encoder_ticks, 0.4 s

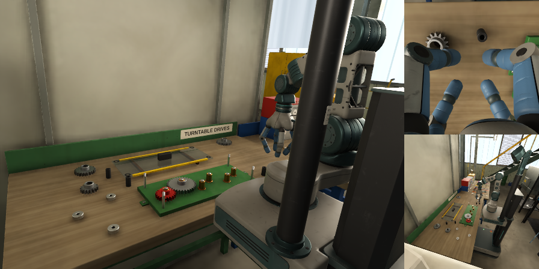R joints 99 -84 -5 134 0 51 -59, 286 -229 108, 0 0 -100, 71 70 0, 48, tips 0 -34 157, 33 0 157, 0 33 157, -33 0 157. Torso joints 586. Base. Camera -291 566 443, 77 -56 -30, -57 -82 6
3174,1088,1995,3569,2046,2628,1377,48,0,-34,157,33,0,157,0,33,157,-33,0,157,586,0,0,2048

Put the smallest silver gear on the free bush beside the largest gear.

3213,1206,2096,3537,2053,2556,1209,48,0,-34,157,34,0,157,0,33,157,-33,0,157,586,0,0,2048
